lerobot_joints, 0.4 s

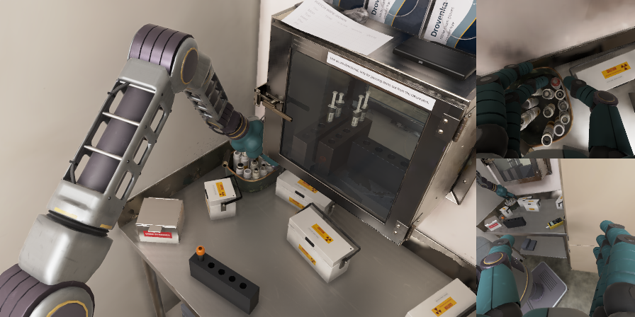R joints 65 -2 -7 147 50 71 -61, 335 -283 379, 59 71 -40, 70 -69 -18, 202, tips 0 -119 232, 37 116 235, 0 116 235, -37 116 235. L joints 46 40 -22 88 87 28 -31, 589 901 116, 60 23 -77, 30 -95 -5, 36, tips 0 34 232, 37 -65 235, 0 -31 234, -37 -125 231. Torso joints 244. Camera 291 -156 1106, 11 72 -68, 99 -14 1
{"right_j1.pos": 65.2, "right_j2.pos": -1.8, "right_j3.pos": -6.6, "right_j4.pos": 146.6, "right_j5.pos": 49.5, "right_j6.pos": 71.4, "right_j7.pos": -60.7, "right_grip.pos": 100, "right_thumb_x.pos": 0.0, "right_thumb_y.pos": -119.0, "right_thumb_z.pos": 232.1, "right_index_x.pos": 36.8, "right_index_y.pos": 116.3, "right_index_z.pos": 234.7, "right_middle_x.pos": 0.0, "right_middle_y.pos": 116.3, "right_middle_z.pos": 234.7, "right_ring_x.pos": -36.8, "right_ring_y.pos": 116.3, "right_ring_z.pos": 234.7, "left_j1.pos": 46.1, "left_j2.pos": 40.3, "left_j3.pos": -21.7, "left_j4.pos": 88.3, "left_j5.pos": 87.3, "left_j6.pos": 27.6, "left_j7.pos": -31.2, "left_grip.pos": 18, "left_thumb_x.pos": 0.0, "left_thumb_y.pos": 33.8, "left_thumb_z.pos": 231.7, "left_index_x.pos": 36.8, "left_index_y.pos": -65.0, "left_index_z.pos": 234.8, "left_middle_x.pos": 0.0, "left_middle_y.pos": -30.9, "left_middle_z.pos": 234.4, "left_ring_x.pos": -36.8, "left_ring_y.pos": -125.4, "left_ring_z.pos": 231.3, "t1.pos": 244.4}

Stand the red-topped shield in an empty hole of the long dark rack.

{"right_j1.pos": 65.2, "right_j2.pos": -1.8, "right_j3.pos": -6.6, "right_j4.pos": 146.6, "right_j5.pos": 49.5, "right_j6.pos": 71.4, "right_j7.pos": -60.7, "right_grip.pos": 100, "right_thumb_x.pos": 0.0, "right_thumb_y.pos": -119.0, "right_thumb_z.pos": 232.1, "right_index_x.pos": 36.8, "right_index_y.pos": 116.3, "right_index_z.pos": 234.7, "right_middle_x.pos": 0.0, "right_middle_y.pos": 116.3, "right_middle_z.pos": 234.7, "right_ring_x.pos": -36.8, "right_ring_y.pos": 116.3, "right_ring_z.pos": 234.7, "left_j1.pos": 46.7, "left_j2.pos": 41.1, "left_j3.pos": -21.1, "left_j4.pos": 88.1, "left_j5.pos": 88.9, "left_j6.pos": 27.3, "left_j7.pos": -32.9, "left_grip.pos": 18, "left_thumb_x.pos": 0.0, "left_thumb_y.pos": 33.7, "left_thumb_z.pos": 231.7, "left_index_x.pos": 36.9, "left_index_y.pos": -65.4, "left_index_z.pos": 234.5, "left_middle_x.pos": 0.0, "left_middle_y.pos": -31.2, "left_middle_z.pos": 234.4, "left_ring_x.pos": -36.9, "left_ring_y.pos": -125.3, "left_ring_z.pos": 231.4, "t1.pos": 244.5}
